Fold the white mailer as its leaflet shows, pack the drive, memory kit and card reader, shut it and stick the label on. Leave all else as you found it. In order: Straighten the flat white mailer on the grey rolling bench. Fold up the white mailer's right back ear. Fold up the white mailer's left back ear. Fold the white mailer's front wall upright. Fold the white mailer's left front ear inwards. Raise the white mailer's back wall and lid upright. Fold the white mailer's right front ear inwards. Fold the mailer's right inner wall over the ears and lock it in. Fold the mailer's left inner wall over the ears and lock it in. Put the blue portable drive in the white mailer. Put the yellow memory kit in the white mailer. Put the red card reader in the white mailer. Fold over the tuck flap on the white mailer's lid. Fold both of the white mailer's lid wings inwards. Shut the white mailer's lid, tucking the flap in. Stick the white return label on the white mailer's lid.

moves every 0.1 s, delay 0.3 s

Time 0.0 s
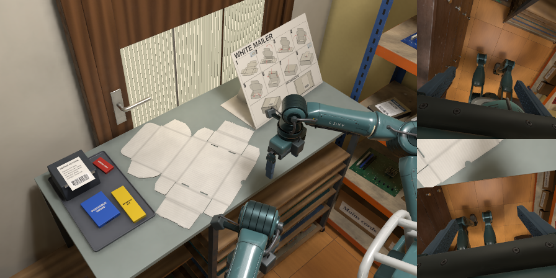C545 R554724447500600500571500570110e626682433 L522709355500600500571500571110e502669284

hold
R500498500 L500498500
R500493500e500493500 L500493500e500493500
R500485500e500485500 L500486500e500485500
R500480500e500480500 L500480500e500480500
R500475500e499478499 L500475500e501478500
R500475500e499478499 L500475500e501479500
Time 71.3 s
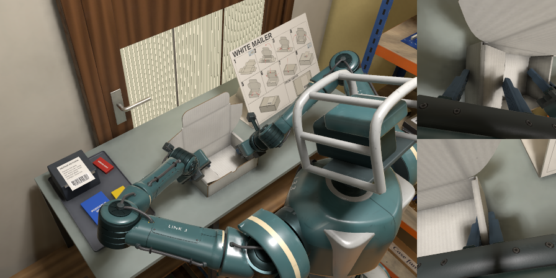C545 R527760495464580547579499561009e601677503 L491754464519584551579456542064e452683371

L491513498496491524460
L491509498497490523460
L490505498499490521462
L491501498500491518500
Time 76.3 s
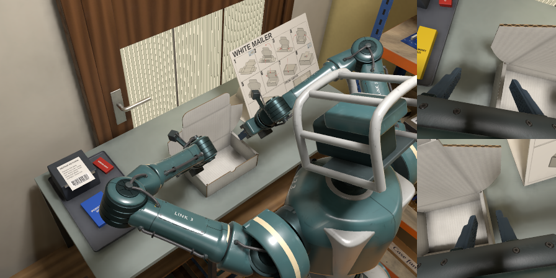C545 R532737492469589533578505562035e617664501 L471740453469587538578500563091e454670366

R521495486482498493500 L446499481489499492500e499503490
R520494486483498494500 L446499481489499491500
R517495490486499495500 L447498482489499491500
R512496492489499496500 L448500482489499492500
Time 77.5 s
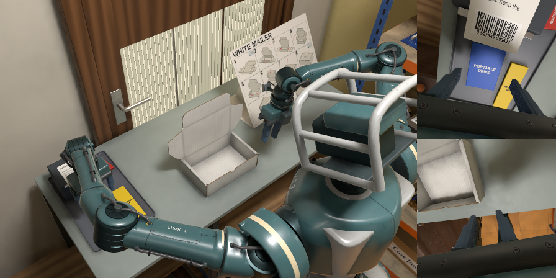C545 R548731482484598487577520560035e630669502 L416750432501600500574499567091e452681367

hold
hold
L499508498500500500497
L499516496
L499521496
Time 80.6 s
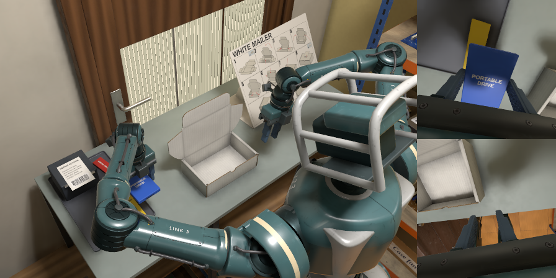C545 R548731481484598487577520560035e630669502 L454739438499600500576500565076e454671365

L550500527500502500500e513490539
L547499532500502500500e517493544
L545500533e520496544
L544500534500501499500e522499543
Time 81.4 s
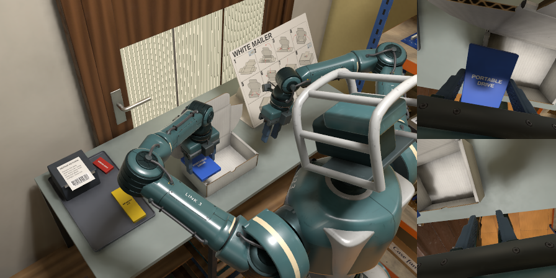C545 R548731481484598487577520560035e630669502 L498739462500600499578500562076e468666399

L502546503e502523511
L499536500e500517506
L499522500e500512504
L499512500e500506502
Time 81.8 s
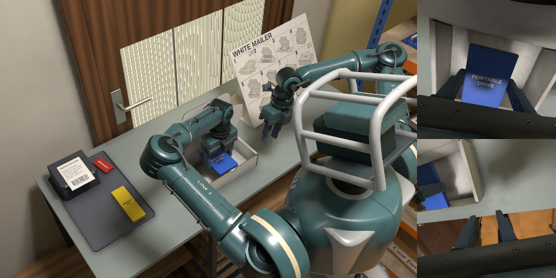C545 R548731482484598487577520560035e630669502 L507753471500600500579500561076e473675409

hold
L500501500
hold
hold
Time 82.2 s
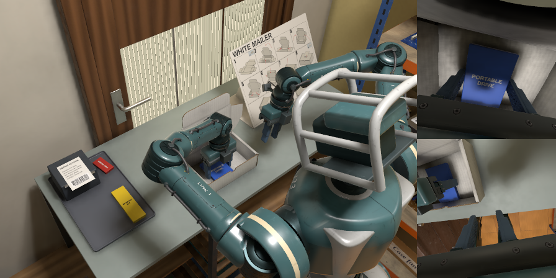C545 R548731482484598487577520560035e630669502 L507762471500600500579500561076e473678410

L500500500500500500512
hold
hold
L500497500
L500485500
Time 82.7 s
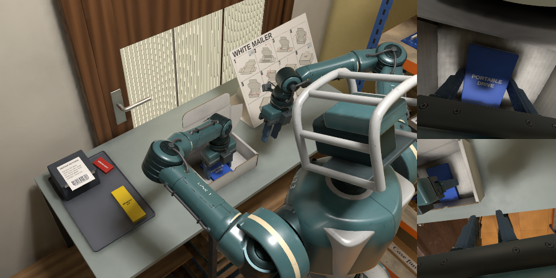C545 R548731482484598487577520560035e630669502 L507762471500600500579500561087e473678410

L499471499
L496457495
L491451491e494473482
L477464479e485478470
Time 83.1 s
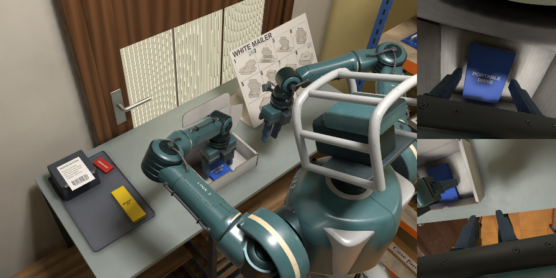C545 R548731482484598487577520560035e630669502 L507756471500600500579500561088e472675408

L463483467e475490459
L454495462e472498453
L452498463500499500500e476501453
L452498465e480503454
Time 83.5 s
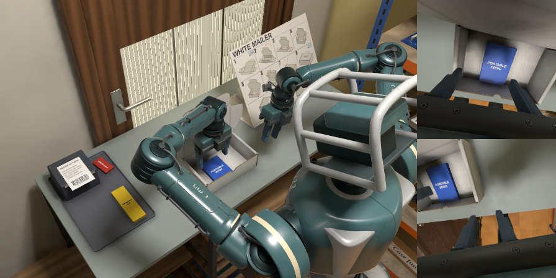C545 R548732482484598487577521560035e630669502 L497740462500600501579500561088e465667395

L450498467e484504455
L447499474
L443499481
L441499487
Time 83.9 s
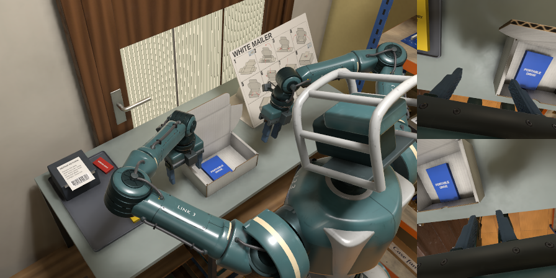C545 R548731482484598487577520560035e630669502 L476739446500600501579499562088e456668374

L442500490e496508487
L445507492500499501500e497508494
L451516493e497510499
L470525496
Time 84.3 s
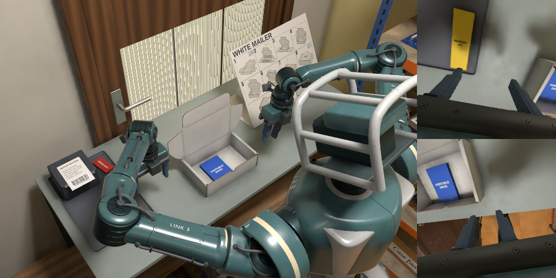C545 R548731482484598487577520560035e630669502 L450739439501600500579499562088e453672364

L489529499
L499519500
L501506501
hold
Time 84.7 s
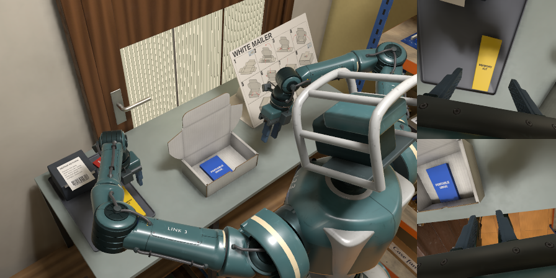C545 R548731482484598487577520560035e630668502 L436749436500600500578500562088e452678364

hold
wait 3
L500499500
hold
hold
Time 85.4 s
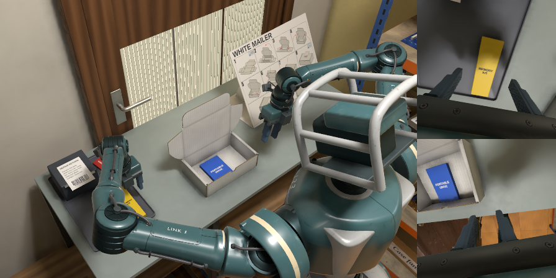C545 R548731482484598487577520560035e630668502 L437750437500600500578500562088e452678364

hold
L500505499500500500472
L500511498
L500515498
L500516498
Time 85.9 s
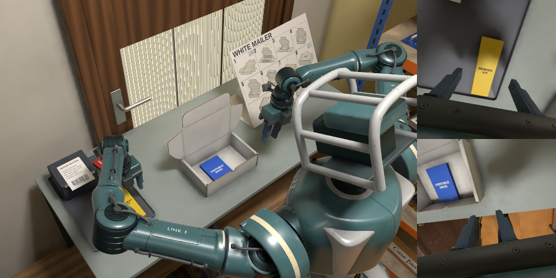C545 R548731482484598487577520560035e630668502 L437750437500600501578500562088e452678364

L500517499
L500515500
L500512500
L500508500e500501504
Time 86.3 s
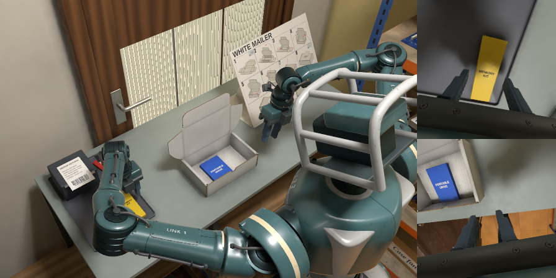C545 R548731482484598487577520560035e630668502 L437757436500600500578500562060e451681364

L500505500e500500503
Le500500502
hold
hold
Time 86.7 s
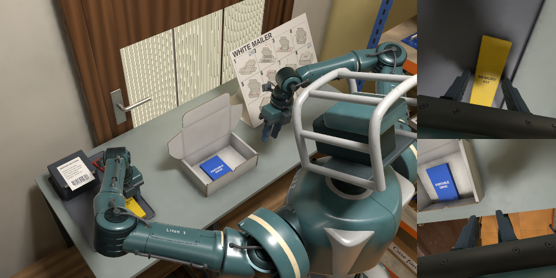C545 R548731481484598487577520560035e630668502 L437762436500600500578500562060e451683366

L500499500500500500482
hold
L500500500
hold
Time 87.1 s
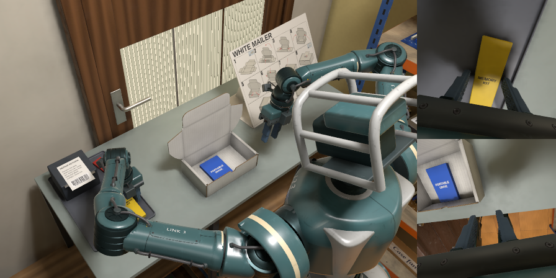C545 R548731482484598487577520560035e630669502 L437762436500600500578500562060e451682366

hold
hold
L500500500500500500497
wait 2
L500485499
L501468499
L504453500500502500500
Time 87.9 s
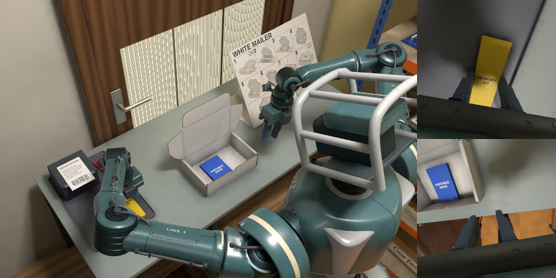C545 R548731482484598487577520560035e630669502 L437762436500600500578500562044e451682366

L511449499500505500500e504478492
L530463497500513500500e504480490
L548481494499520500500
L556493494499524500500
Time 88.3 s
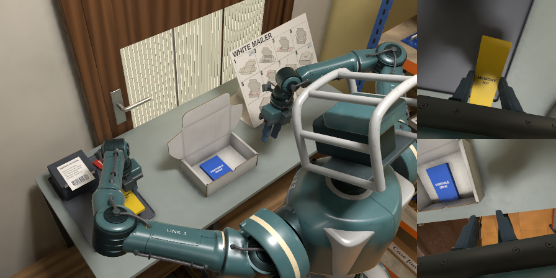C545 R548731481484598487577520560035e630669502 L438746436500600501580500560044e452675362

L558498497500527500500
L558501506500530500500
L556501517500532500500e505492530
L552501527499534499500e509491542
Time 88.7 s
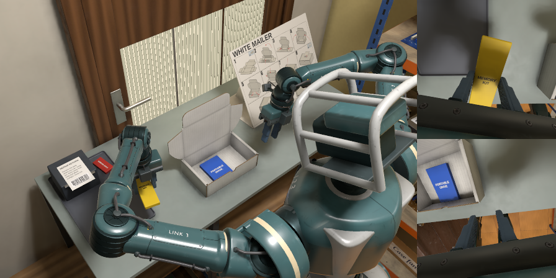C545 R548731481484598487577520560035e630669502 L459738434499600500594501533044e453672360

L550500534500536499500e512495548
L548500536500535500500e515499550
L547500537500535500500e519500551
L542500540500534500500e522503548
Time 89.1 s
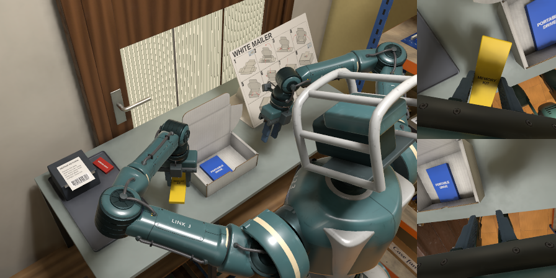C545 R548732482484598487577520560035e630669502 L482739443500600500599500483044e457669376

L538504543501533500500e525508547
L527521536501525500500e521516539
L515537525501516500500e514522528
L505542513500508499500e506523516
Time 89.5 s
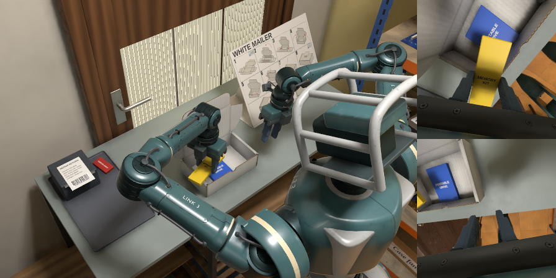C545 R548732481484598487577520560035e630669502 L502739460500600500576500435044e466670399

L499536504
L498524500501499500500
L499513500
L499505500
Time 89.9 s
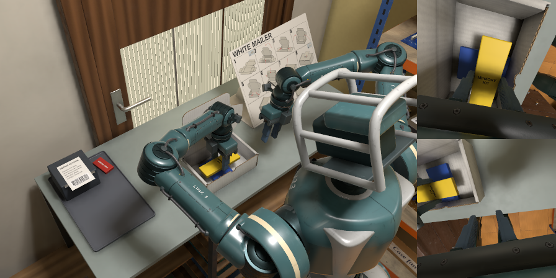C545 R548731482484598487577520560035e630668502 L508754470500600499560499420044e470680408

hold
hold
L500500500500500500513
L500499500
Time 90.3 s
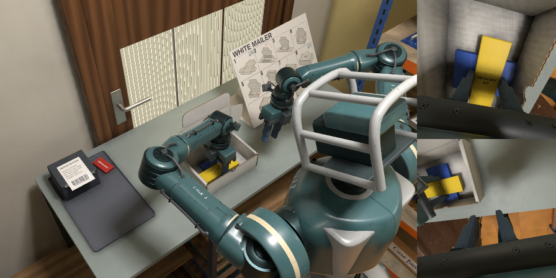C545 R548731481484598487577520560035e630668502 L508759470500600500561500421044e470682408

hold
L500497500
L500485500
L499472498
L494461490500499500500e494476485
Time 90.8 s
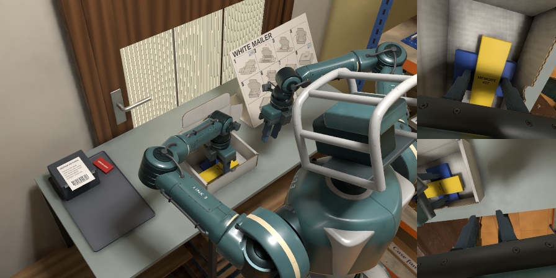C545 R548731482484598487577520560035e630669502 L508758470500600500561500421057e470681408

L488459479500498500500
L478472467500497500500
L467489459499495500500
L458498459499494500500e475499450
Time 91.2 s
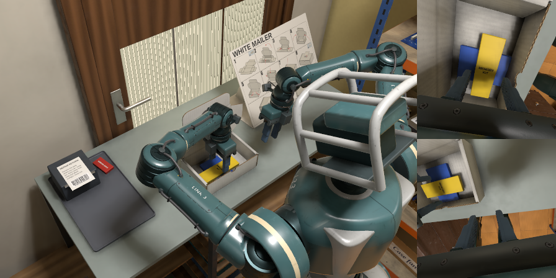C545 R548732482484598487577520560035e630669502 L506745467500600501562500421057e467672401

L453499461500494500500e479501449
L453498464500495500500e483503449
L451499466499495500500e487506452
L447498477499495501500e492506464
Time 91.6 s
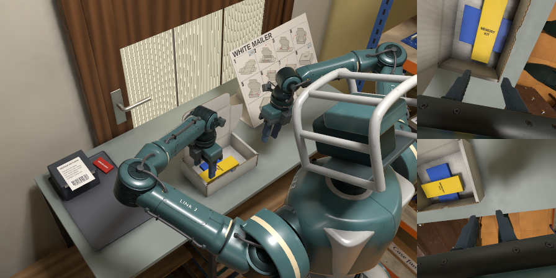C545 R548732482484598487577520560035e630669502 L491740449500600501568500426057e457671380

L445498492500495501500
L447499511500497500500
L448500526499498500500
L449499534499498501500e505502533
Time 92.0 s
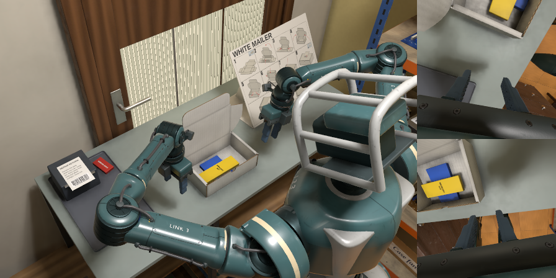C545 R548731481484598487577520560035e630669502 L469739437500600500573500432057e453674363

L451499534500498501500e507503537
L455500532501498500500e508507539
L459500529e511508539
L464501526500499501500
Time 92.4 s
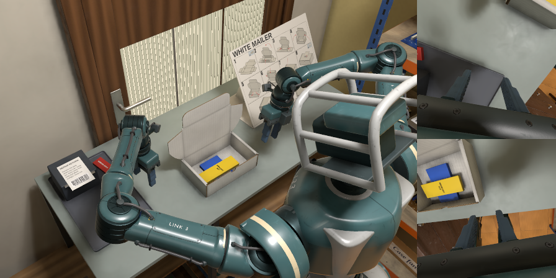C545 R548732482484598487577520560035e630669502 L445738448500600500576500435057e454676375

L470504522500499501500
L480504516
L492502508
hold
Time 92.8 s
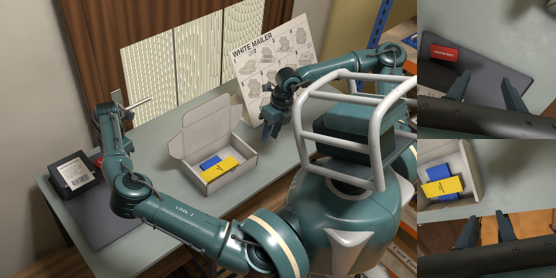C545 R548731482484598487577520560035e630669502 L428738459501600500577499436057e460681393

hold
hold
hold
L500500500
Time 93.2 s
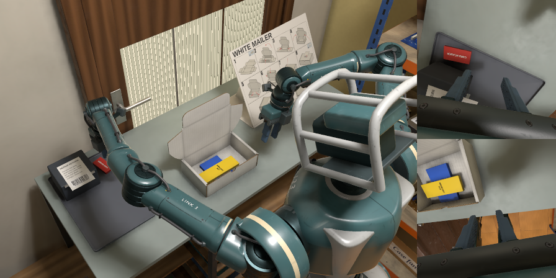C545 R548731481484598487577520560035e630669502 L424739461501600500577500436057e461683396

L499500499500499500500 B499500499
L498500497 B499500497
L497500494500499500500 B500500495
L496500492500498501500 B501500493
L495500490500498500500 B500500491
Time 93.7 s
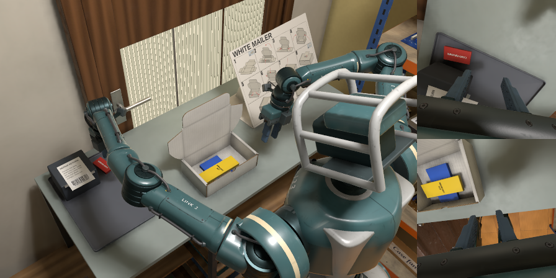C545 R549731481484598487577520560035e631669501 L424739461500600500578500437057e461683396

L494500488500498500500 B500500489
L494499486500498500500 B500500488
L492500484500497500500 B500500486
L491500483500497500500 B500500484
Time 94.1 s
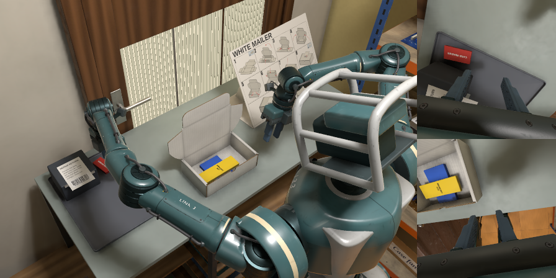C545 R551731482484598487579520558035e634669500 L424739461500600500578500437057e459682394

L491500481500496500500 B500500482
L490500480500496500500e493494481 B500500481
L489500478500496500500e492495480 B500500480
L489499477500496500500 B500500479
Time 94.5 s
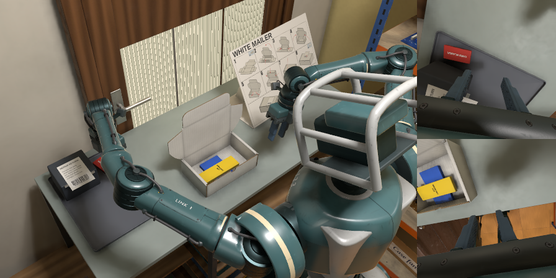C545 R555731483483598488581520555035e639669497 L424739461500600500578500437057e456681393

L488500476500496500500 B500500478
L488500475500495500500 B500500477
L488500474500495500500 B500500477
L487500474500495500500 B500500477
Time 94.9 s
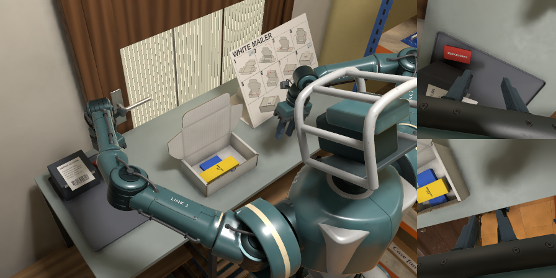C545 R562731485483598489584520549035e647669493 L424739461500600500578500437057e453680391

L487500474500495500500 B500500477
L487500474500496500500 B500500476
L488500474500496500500e494498478 B500500476
L488500475499495500500 B500500477
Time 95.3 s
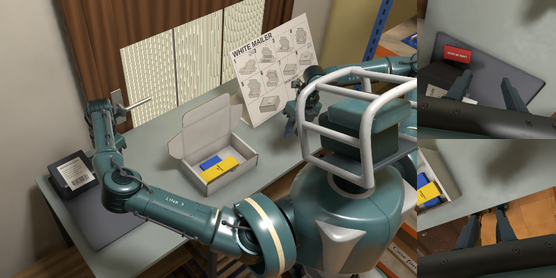C545 R569731486482598491588520543035e654669488 L424739461500600501578501437057e450681390

L488500476499495499500 B500500478
L488500477500496499500 B500500478
L489500477500496500500 B500500479
L490500478500496501500 B500500480
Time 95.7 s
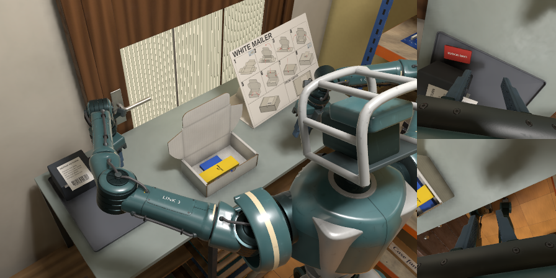C545 R577731486481598492591520537035e662669483 L424739461500600500578500437057e448681390

L490500480500496500500 B500500482
L490500481500497500500 B500500483
L491500483500497500500 B500500484
L493500485500497500500 B500500486
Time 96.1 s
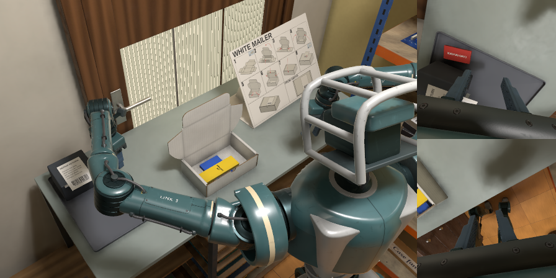C545 R583731486481598493593520531035e668669477 L424739461500600500578500437057e446682389

L494500487500498500500 B500500487
L494500488500498500500 B500500489
L495500491500498500500 B500500491
L496500493 B500500493
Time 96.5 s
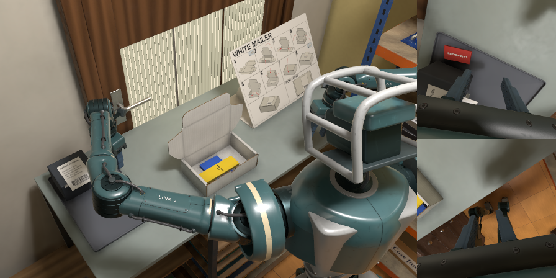C545 R588731486480598494594520527035e672669473 L424739461500600500578500437057e445683389

L498500495500499500500 B500500495
L498500497
L499500499
hold
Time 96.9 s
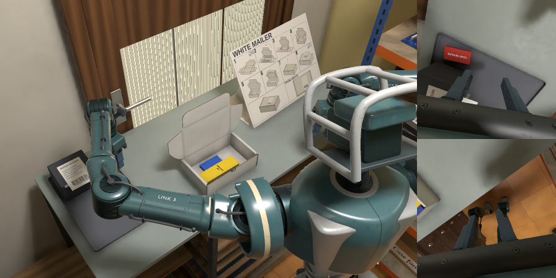C545 R591731486480598495595520524035e674669471 L424739462500600500577500437057e445684389

hold
L488504512500500500528
L475509524
L471513528
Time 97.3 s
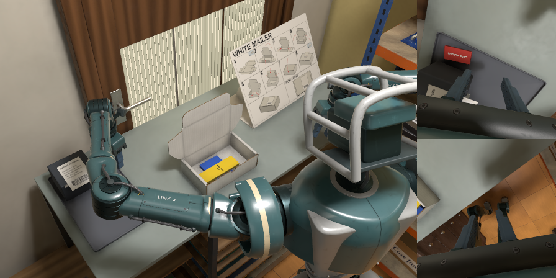C545 R591731486480598495595520524035e674669471 L424739461500600501578501437057e445684389

L471515527500501500500
L478525521
L489541511
L496543503
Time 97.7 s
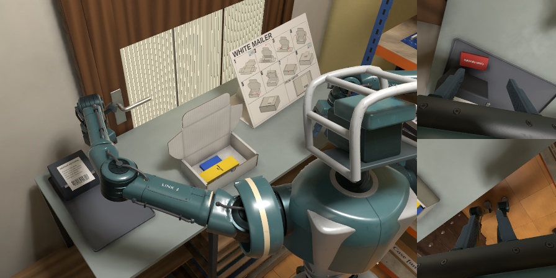C545 R591731486480598495595520524035e674669471 L412744472500600500577500437085e449685406

L498532501
L500518501
hold
hold
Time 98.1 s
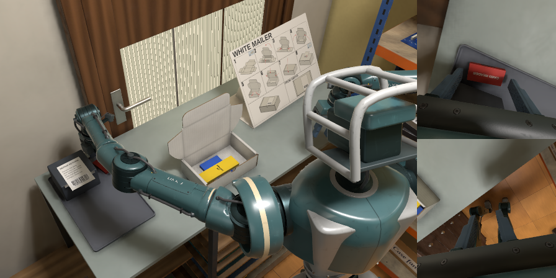C545 R591731486480598495595520524035e674669471 L409760475500600500577500436085e451693413

L500500500500500500481
hold
hold
hold
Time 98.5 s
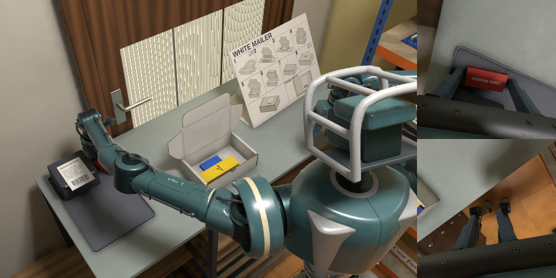C545 R591731486480598495595520524035e674669471 L410762475500600500577500436081e451694413

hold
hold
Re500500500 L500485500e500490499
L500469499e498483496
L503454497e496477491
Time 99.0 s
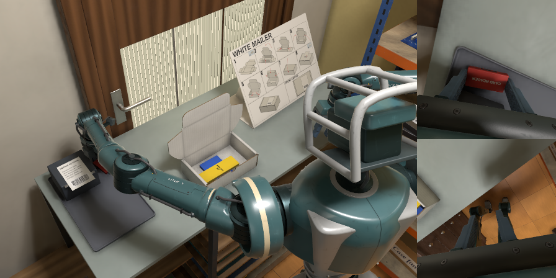C545 R591731486480598495595520524035e674669471 L410762475500600500577500436069e451694413

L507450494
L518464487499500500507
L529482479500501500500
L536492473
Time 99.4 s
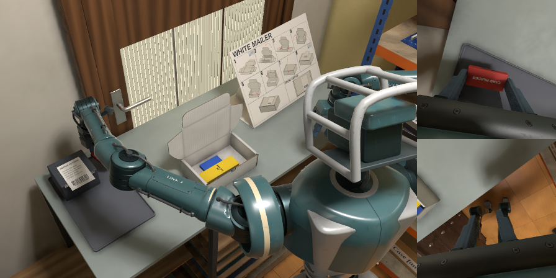C545 R591731486480598495595520524035e674668471 L411744474500600501577501436070e450685409

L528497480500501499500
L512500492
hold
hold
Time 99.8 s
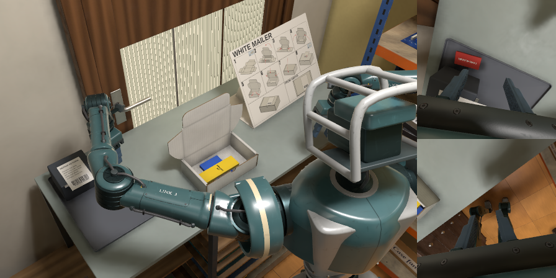C545 R591731486480598495595520524035e674668471 L424739464499600501576501435067e445683392

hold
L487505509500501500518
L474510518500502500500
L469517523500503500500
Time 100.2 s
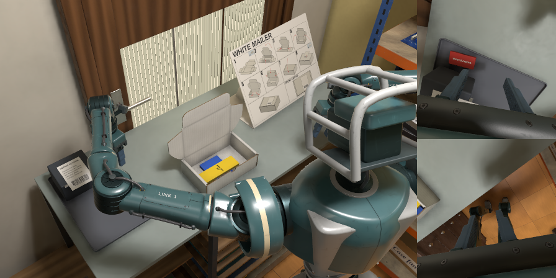C545 R591731486480598495595520524035e674668471 L424739464500600501576500435067e445683392

L471524521500503500500
L482535513
L494542504
L498536501
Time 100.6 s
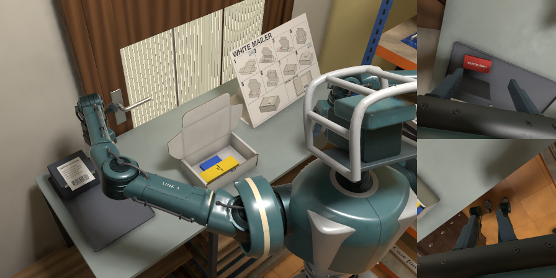C545 R591731486480598495595520524035e674668471 L412746473501600500574500432085e449686407

L499524501
L500512500
hold
L500500500
